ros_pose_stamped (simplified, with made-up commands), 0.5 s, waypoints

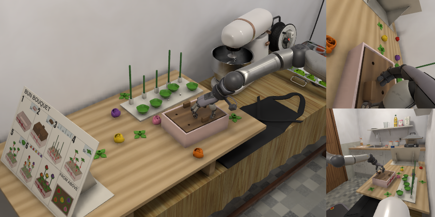R 447 -503 212, -10 -14 -98, 88 -47 -2, 48, tips 16 9 104, 19 70 104, 6 69 105, -8 34 55. Base. Camera 1145 552 1167, -35 -72 -59, -90 43 2
pose: {position: {x: 0.4474, y: -0.5031, z: 0.2115}, orientation: {x: 0.854, y: 0.512, z: -0.082, w: 0.035}}
gripper: {position: 0.0480}
thumb: {thumb_x: 0.0163, thumb_y: 0.0091, thumb_z: 0.1043}
index: {index_x: 0.0193, index_y: 0.0704, index_z: 0.1040}
middle: {middle_x: 0.0057, middle_y: 0.0690, middle_z: 0.1053}
ring: {ring_x: -0.0083, ring_y: 0.0338, ring_z: 0.0548}
base: {forward: 0.0000, left: 0.0000, turn_left: 0.000}

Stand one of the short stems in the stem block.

pose: {position: {x: 0.4473, y: -0.5027, z: 0.2490}, orientation: {x: 0.855, y: 0.512, z: -0.082, w: 0.035}}
gripper: {position: 0.0478}
thumb: {thumb_x: 0.0123, thumb_y: 0.0094, thumb_z: 0.1042}
index: {index_x: 0.0200, index_y: 0.0694, index_z: 0.1051}
middle: {middle_x: 0.0056, middle_y: 0.0701, middle_z: 0.1051}
ring: {ring_x: -0.0083, ring_y: 0.0339, ring_z: 0.0554}
